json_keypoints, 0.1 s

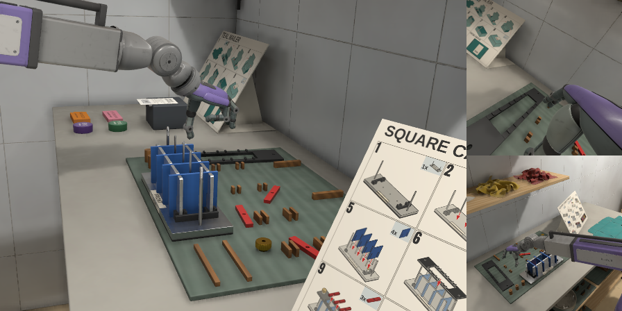R 779 145 915, 16 20 -97, 98 4 17, 87, tips 15 -4 122, 24 98 121, 6 98 123, -8 32 78, -18 32 71. Base. Camera 308 -892 1229, 43 84 -32, 90 -44 4
{"arm": {"points": [760.0, 121.1, 1031.5, 726.1, 143.0, 906.5, 831.3, 147.5, 924.4], "thumb": [14.6, -3.6, 122.1], "index": [23.7, 97.9, 120.9], "middle": [6.0, 98.5, 123.2], "ring": [-8.4, 31.5, 78.2], "little": [-18.2, 31.8, 70.5]}, "base": [0.0, 0.0, 0.000]}

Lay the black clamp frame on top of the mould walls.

{"arm": {"points": [772.9, 131.3, 1026.7, 736.5, 142.8, 901.0, 839.5, 164.9, 918.6], "thumb": [14.6, -3.9, 122.0], "index": [23.7, 97.5, 121.3], "middle": [6.0, 98.7, 123.2], "ring": [-8.4, 31.5, 77.9], "little": [-17.9, 32.0, 70.9]}, "base": [0.0, 0.1, 0.000]}
